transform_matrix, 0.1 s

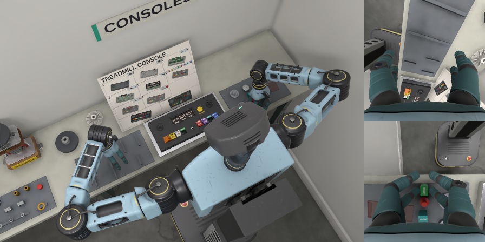R 300 -350 41, -38 0 -93, 0 100 0, 17, tips 19 -17 131, 19 17 131, -19 17 131, -19 -18 131. L 367 343 130, 0 0 -100, 96 28 0, 112, tips 19 66 131, 19 -66 131, -19 -66 131, -19 66 131. Base. Camera -118 263 1435, 34 -17 -92, -45 -89 0
right matrix: -0.927 0.001 -0.376 0.300 0.001 1.000 0.000 -0.350 0.376 0.000 -0.927 0.041; gripper: 0.017; thumb: 0.019 -0.017 0.131; index: 0.019 0.017 0.131; middle: -0.019 0.017 0.131; ring: -0.019 -0.018 0.131
left matrix: -0.283 0.959 -0.001 0.367 0.959 0.283 0.002 0.343 0.002 -0.001 -1.000 0.130; gripper: 0.112; thumb: 0.019 0.066 0.131; index: 0.019 -0.066 0.131; middle: -0.019 -0.066 0.131; ring: -0.019 0.066 0.131
base: 0.000 0.000 0.000

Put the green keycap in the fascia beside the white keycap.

right gripper: 0.011; thumb: 0.019 -0.012 0.130; index: 0.019 0.010 0.130; middle: -0.019 0.011 0.130; ring: -0.019 -0.011 0.130
left index: 0.019 -0.066 0.132; middle: -0.019 -0.066 0.132; ring: -0.019 0.065 0.132
